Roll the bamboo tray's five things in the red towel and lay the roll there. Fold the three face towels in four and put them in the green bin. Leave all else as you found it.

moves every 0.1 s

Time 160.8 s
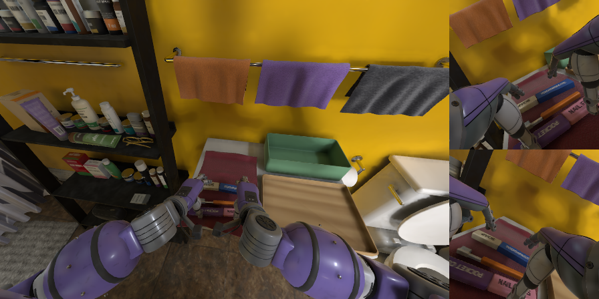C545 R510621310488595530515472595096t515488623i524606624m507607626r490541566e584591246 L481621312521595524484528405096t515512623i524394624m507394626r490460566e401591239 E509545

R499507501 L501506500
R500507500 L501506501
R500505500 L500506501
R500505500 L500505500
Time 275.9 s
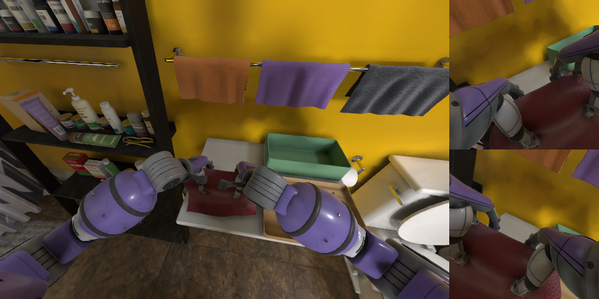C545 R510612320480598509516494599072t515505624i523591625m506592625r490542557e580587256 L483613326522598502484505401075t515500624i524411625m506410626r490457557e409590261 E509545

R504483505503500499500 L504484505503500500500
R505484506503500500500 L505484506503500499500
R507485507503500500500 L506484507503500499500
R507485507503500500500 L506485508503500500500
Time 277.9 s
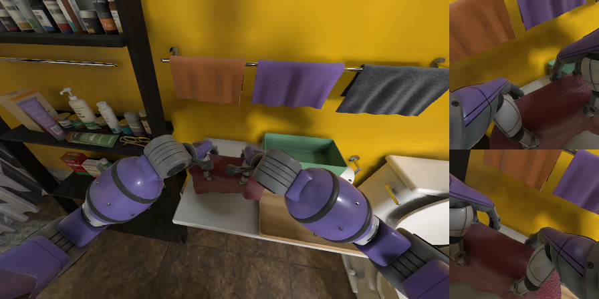C545 R516601327482597516515486598072t515505624i523592625m506592625r490542557e585583261 L490601333523597510485514402075t515500624i524411625m506410626r490457557e416589269 E509545

B500470500
B501467500
B501465500
R500500500 B500464500
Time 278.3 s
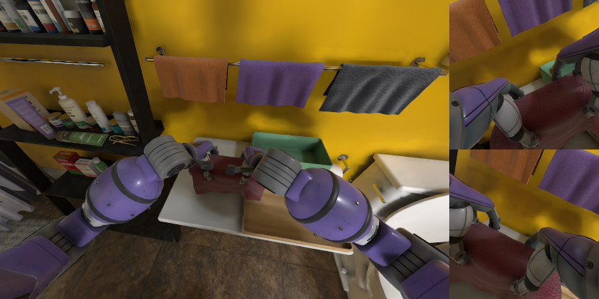C545 R518602326482597516515486598072t515505624i523592625m506592625r490542557e587584259 L492602331523597510484514402075t515500624i524411625m506410626r490457557e418590267 E509545

B500466500
R500499499501500500500 B500467500
B500471500
B500475500
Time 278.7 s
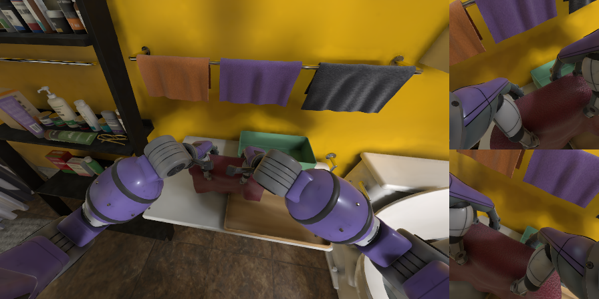C545 R518600327481597517515486598072t515505624i523592625m506592625r490542557e586583260 L491601332523597510485514402075t515500624i524411625m506410626r490457557e417589268 E509545

B501480500
R499500500 B501486500
B500493500
hold
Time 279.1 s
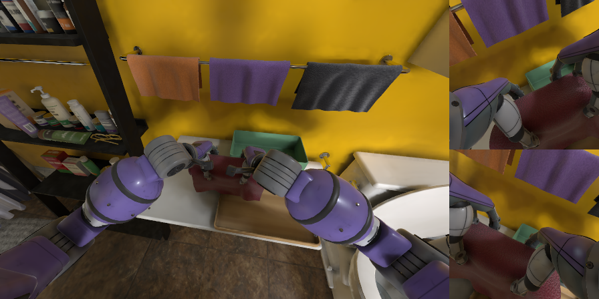C544 R518595328481597517515486598072t515505624i523592625m506592625r490542557e586577262 L491595334523597510485514402075t515500624i524411625m506410626r490457557e417583269 E509545

hold
hold
hold
hold
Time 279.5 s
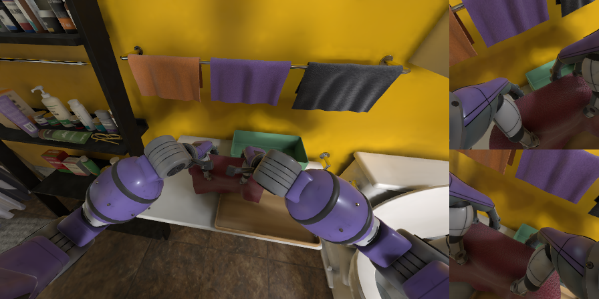C544 R518595328481597517515486598072t515505624i523592625m506592625r490542557e586577262 L491595334523597510485514402075t515500624i524411625m506410626r490457557e417583269 E509545

hold
hold
hold
hold
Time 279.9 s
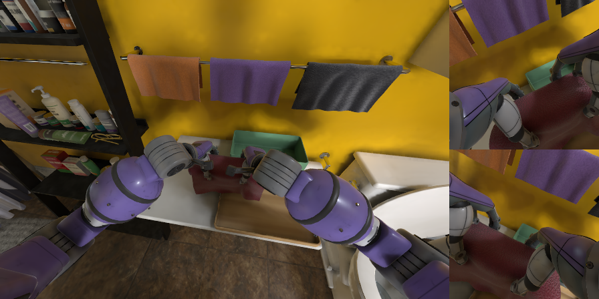C544 R518595328481597517515486598072t515505624i523592625m506592625r490542557e586577262 L491595334523597510485514402075t515500624i524411625m506410626r490457557e417583269 E509545

hold
hold
hold
hold
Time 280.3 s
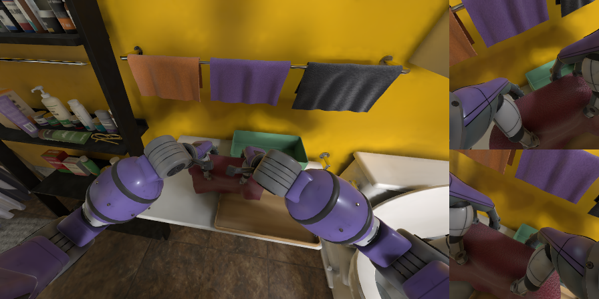C544 R518595328481597517515486598072t515505624i523592625m506592625r490542557e586577262 L491595334523597510485514402075t515500624i524411625m506410626r490457557e417583269 E509545

hold
hold
hold
hold
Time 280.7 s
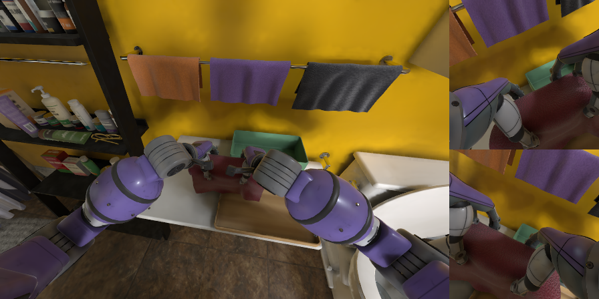C544 R518595328481597517515486598072t515505624i523592625m506592625r490542557e586577262 L491595334523597510485514402075t515500624i524411625m506410626r490457557e417583269 E509545

hold
hold
R502500500 L502500500
R506500500 L506500500
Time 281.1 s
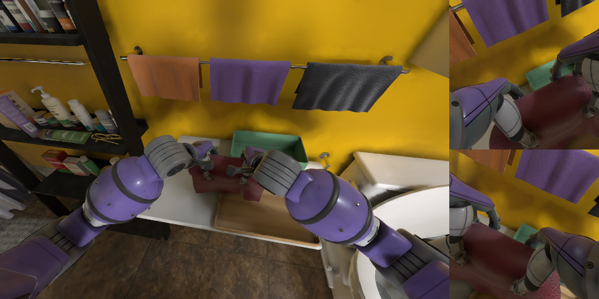C544 R518595328481597517515486598072t515505624i523592625m506592625r490542557e587577262 L491595334523597510485514402075t515500624i524411625m506410626r490457557e417583269 E509545

R511499501 L511499501
R515499501501500500500 L515499501501500500500
R520500501 L520499501
R524500501501500500500 L523500502501500500500
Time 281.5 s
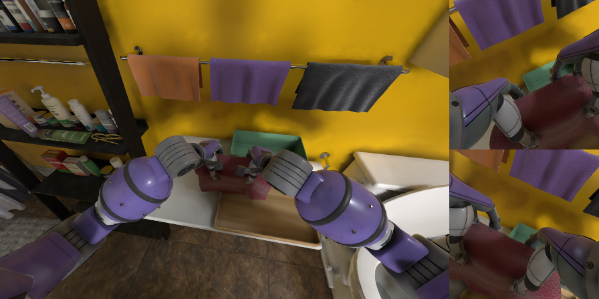C544 R524595329482597518515485598072t515505624i523592625m506592625r490542557e591576258 L498595334523597511485514402075t515500624i524411625m506410626r490457557e423585272 E509545

R525499502501500500500 L525500502502500500500
R525500502501500500500 L525500502
R525500502501500500500 L525500502
R526500502501500500500e519489487 L525500502501500499500
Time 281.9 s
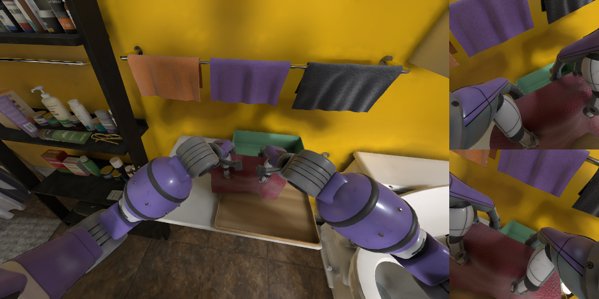C544 R535595330482596519515483598072t515505624i523592625m506592625r490542557e599574253 L508595335523597512485516402075t515500624i524411625m506410626r490457557e433587275 E509545

R524501502501500500500e518489488 L524500502502500499500
R524501503502500500500 L524501502502500500500
R523502503502500499500 L523503503502500500500
R523503503502500499500 L522503503
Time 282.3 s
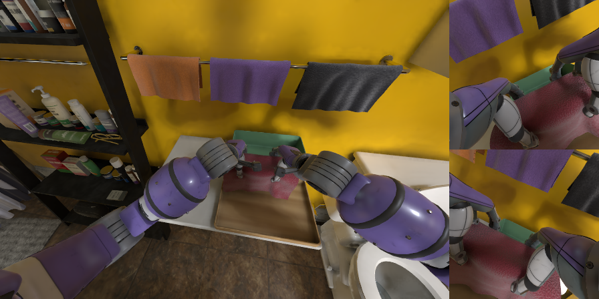C544 R545595331482596521515481597072t515505624i523592625m506592625r490542557e606570247 L518595336524596515485518403074t515500624i524411625m506410626r490457557e441588277 E509545

R520505503 L520505503502500499500
R517507502501500500500t500510500 L517506502
R513509500 L512509500501500500500e507501500
R509511498501500500500 L508510498501500500500e503501498
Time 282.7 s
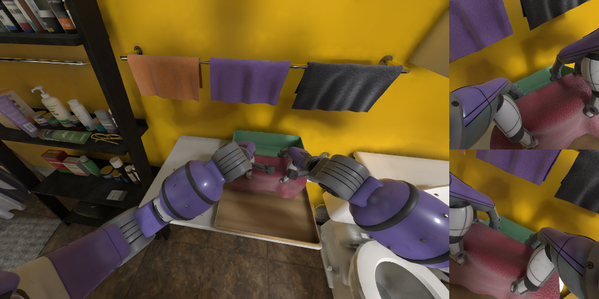C544 R552598332482596523514480597072t515505624i523592625m506592625r490542557e609568243 L525598337524596516485520403074t515500624i524411625m506410626r490457557e447588277 E509545

R505512496 L504512496e500503495
R502512494 L502512494
R500511492499500500500 L500511492499500500500
R499509490498500500500 L499509490498500500500
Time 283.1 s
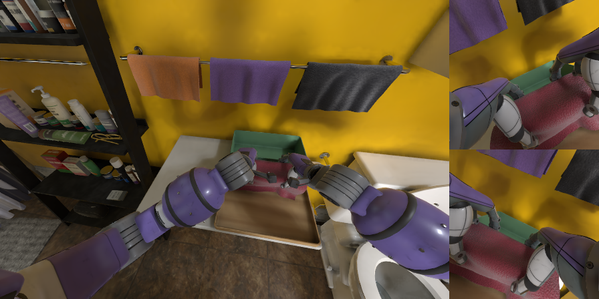C544 R553603330482596523514480597072t515505624i523592625m506592625r490542557e610569239 L527603335524596516485520403074t515500624i524411625m506410626r490457557e447590275 E509545

R498509488 L498509488
R498509488498500501500 L498509488499500500500
R498508489 L498508489498500500500
R498508489498500500500 L498508489
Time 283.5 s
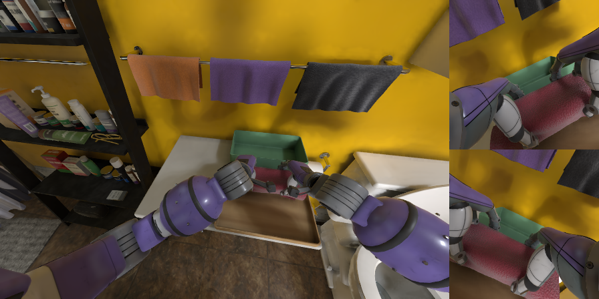C544 R553607325482596520515482597072t515505624i523592625m506592625r490542557e611570236 L526607331524596514485518403074t515500624i524411625m506410626r490457557e445592271 E509545

R498508489498500500500 L498508489498500501500
R498508489498500500500 L498508489498500501500
R499508489498500500500 L498508489497500500500
R499508489498500500500 L498509490
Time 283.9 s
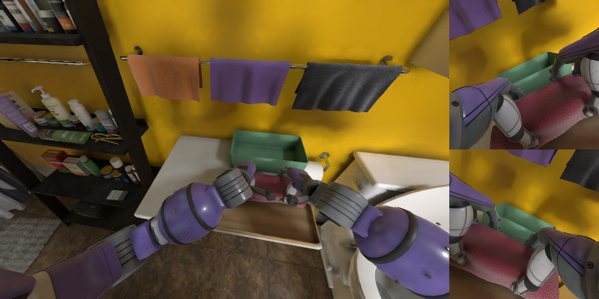C544 R552611320482597518515485598072t515505624i523592625m506592625r490542557e611570233 L525611325523597511485515402074t515500624i524411625m506410626r490457557e444594268 E509545

R499508490497500501500e502498496 L498509490498500501500
R499508491e502498497 L498508490498500501500
R499508491498500500500e501499497 L498507491497500500500
R498508491498500500500 L498508492497500500500
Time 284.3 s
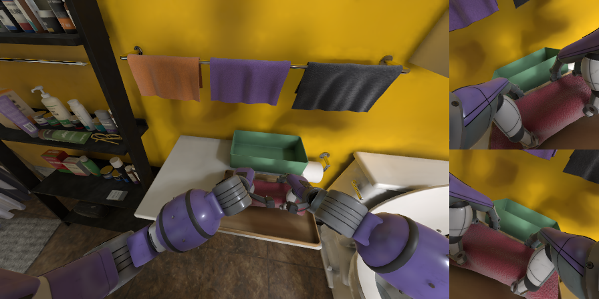C544 R551614316481597514515488598072t515505624i523592625m506592625r490542557e612570231 L525614321523597508485511402074t515500624i524411625m506410626r490457557e443595266 E509545

R499507492497500500500 L499507493
R499507493497500501500 L499507493498500501500
R499506494 L499505494
R499504495499500500500 L499504495498500500500
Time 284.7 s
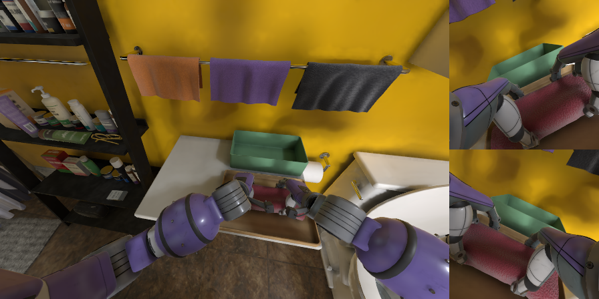C544 R551617313480597511515492599072t515505624i523592625m506592625r490542557e612570230 L524617318522597505485509402074t515500624i524411625m506410626r490457557e443596264 E509545

R499503496499500500500 L499503496e498499501
R500502498499500500500 L499502498499500500500
hold
Ri500495501
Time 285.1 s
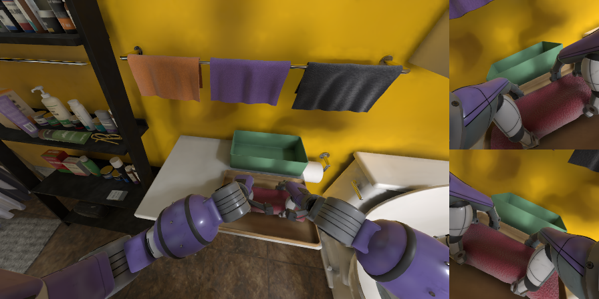C544 R551618312480598510515493599072t515505624i523592625m506592625r490542557e612570230 L524618317522597503485507401074t515500624i524411625m506410626r490457557e442595264 E509545

L500500500
hold
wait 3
R499500500
hold
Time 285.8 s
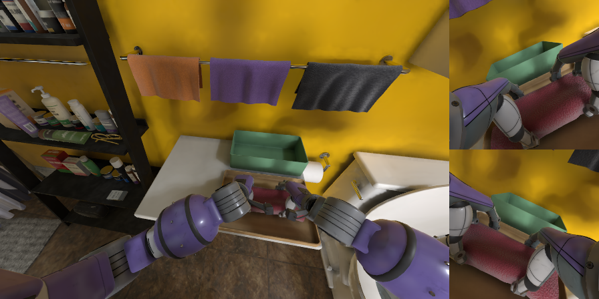C544 R551618312480598510515493599072t515505624i524592625m506592625r490542557e612570230 L524618317522597503485507401074t515500624i524411625m506410626r490457557e442595264 E509545

hold
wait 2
R500500499499500500500 L500500499
R500501499 L500501499499500500500
R500502498498500500500 L500502499498500500500
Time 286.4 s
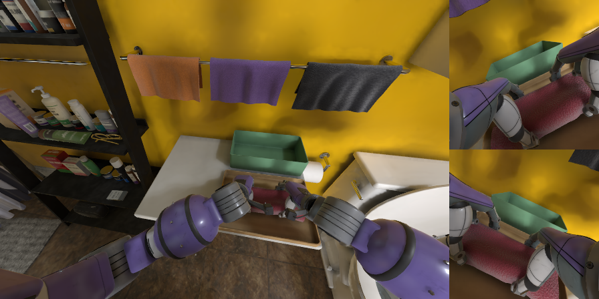C544 R551619312480598509515494599072t515505624i524592625m506592625r490542557e611571230 L524619317522597503485506401074t515500624i524411625m506410626r490457557e442596264 E509545

R499504498498500500500 L500503499498500501500
R499504498498500501500 L500503498498500501500
R500504498498500501500 L500503498498500500500
R500503499498500500500 L500503498498500500500
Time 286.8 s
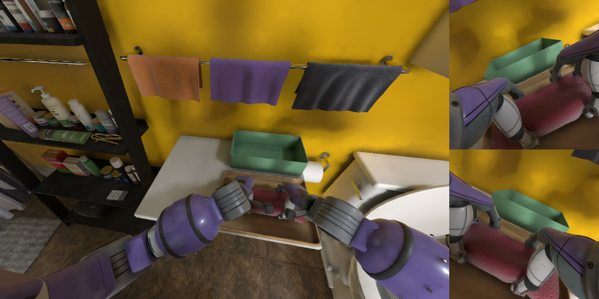C544 R550620311479598506515497599072t515505624i524592625m506592625r490542557e611571230 L524620316522598500485503401075t515500624i524410625m506409626r490457557e442596264 E509545

R500502499498500500500 L500503499498500500500
R500501499 L500502499
L500502499
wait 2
R500501500t500508501i500496501m500497500 Lt501492501i500503501m500503500r500500501
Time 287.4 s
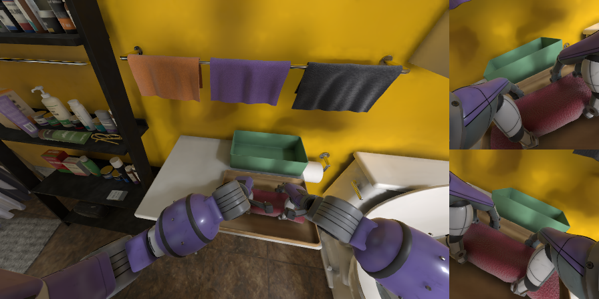C544 R550621310479598505515498599072t515505624i524592625m506592625r490542557e611571231 L524620316522598499485502401075t514500624i524410625m507409625r490457557e442596264 E509545

Rt500498501i500502501m500503500r500499503 Lt501500501i500496501m500497500r500501504
Rt500488500i500509500m500510500r500498507 Lt500508500i500490501m500490500r500503507
R500500500t500486499i500510499m500511500r500498507 Lt500511499i500489499m500488500r500502507
Rt500487498i500508499r500499505 Lt500510498i500492498m500490499r500501505
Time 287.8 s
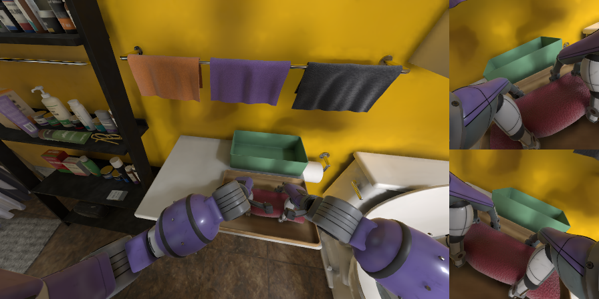C544 R550621310479598505515498599091t515495624i524601626m506601626r490540564e611571231 L524621316521598498485502401092t515507624i524399626m507399626r490460564e442596264 E509545

Rt500494499 Lt500504499m500496500
hold
Rt500501500 Li500495498
Li500494498
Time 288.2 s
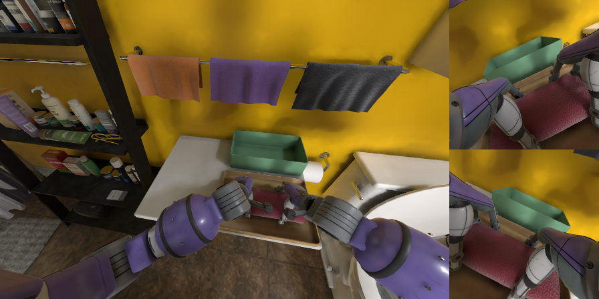C544 R550621310479598505515498599096t515490623i524604625m506604625r490540566e611571230 L524621316521598498485502401096t515511623i524400626m507395626r490460566e442596264 E509545

Li500495499
hold
hold
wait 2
R500499500
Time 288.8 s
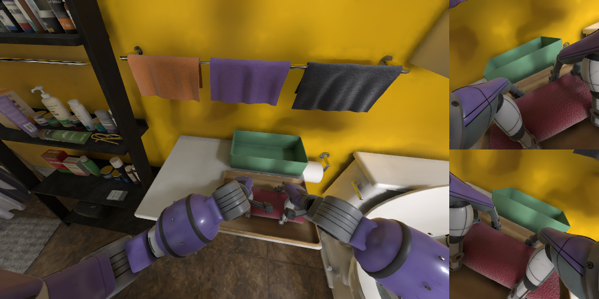C544 R550621310479598505515498599096t515490623i524604625m506604625r490540566e611571231 L524621316521598498485502401096t515511623i524395625m507395626r490460566e442596264 E509545

hold
Li500501500
L500499500
hold
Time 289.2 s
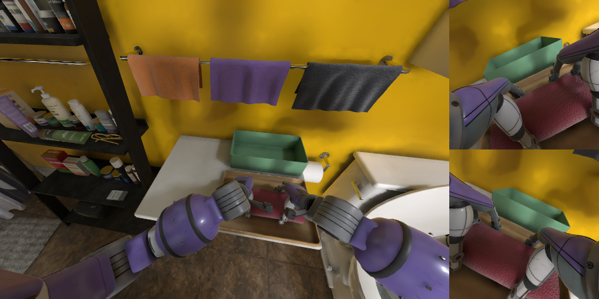C544 R550621310479598505515498599096t515490623i524604625m506604625r490540566e611571231 L524621316521598498485502401096t515511623i524396625m507395626r490460566e442596264 E509545

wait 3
R500499500 L500499500
R500497500 L500498500
R500495500 L500495500
R500492500 L500492500
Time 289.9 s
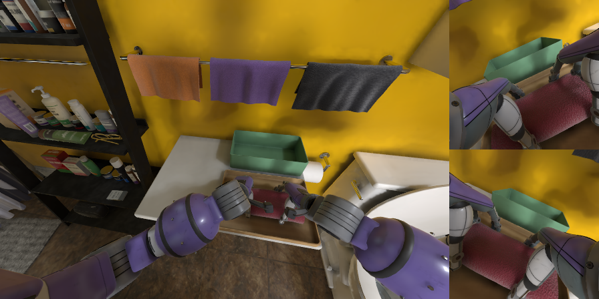C544 R550619310479598505515498599096t515490623i524604625m506604625r490540566e611570231 L524619316521598499485502401096t515511623i524396625m507395626r490460566e443596264 E509545

R500489500 L499488500
R500485500501500500500 L499486501501500500500
R501483501502500499500 L498483502502500500500
R501481502503500499500 L496481502504500500500
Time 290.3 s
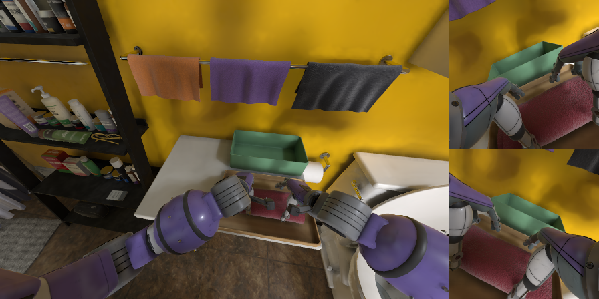C544 R551613311480598507515496599096t515490623i524604625m506604625r490540566e612569231 L523614316522598500485503401096t515511623i524396625m507395626r490460566e443595266 E509545

R502479502505500499500 L495479503505500500500
R502477502506500499500 L495478504505500499500
R503479502505500499500e506491501 L495479504505500499500e496495508
R502483502504500500500 L495483503504500500500
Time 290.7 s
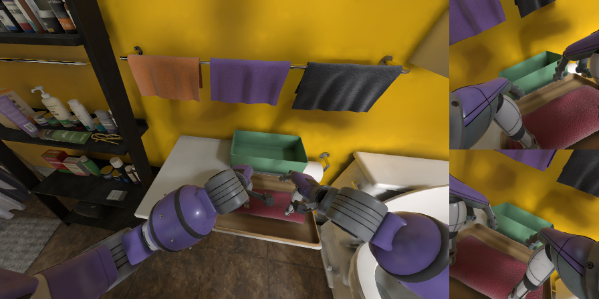C544 R551606312481597513515490598096t515490623i524604625m506604625r490540566e614566231 L522606318523597506485510402096t515511623i524396625m507395626r490460566e442594268 E509545

R501489501503500500500 L497488502503500500500
R501493501 L499493501
L499497501501500500500
R500498501
